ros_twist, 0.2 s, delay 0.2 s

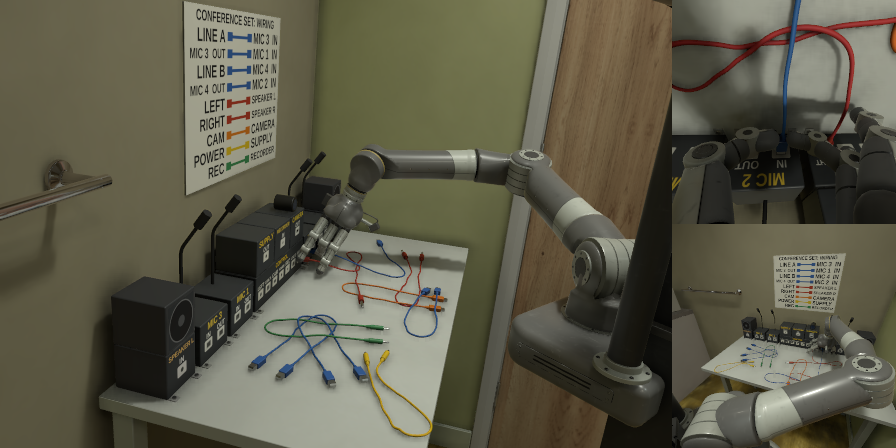R 738 189 34, 26 30 -92, -61 79 9, 8, tips 0 -18 158, 30 95 176, 0 13 161, -30 95 176. Camera -395 1060 574, 74 -60 -30, -61 -79 7

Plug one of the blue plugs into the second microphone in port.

twist: {linear: {x: 0.035, y: 0.023, z: 0.000}, angular: {x: 0.00, y: 0.01, z: 0.17}}
gripper: {position: 0.000}
thumb: {thumb_x: 0.000, thumb_y: 0.000, thumb_z: 0.000}
index: {index_x: 0.000, index_y: -0.006, index_z: 0.001}
middle: {middle_x: 0.000, middle_y: 0.000, middle_z: 0.000}
ring: {ring_x: 0.000, ring_y: 0.000, ring_z: 0.000}
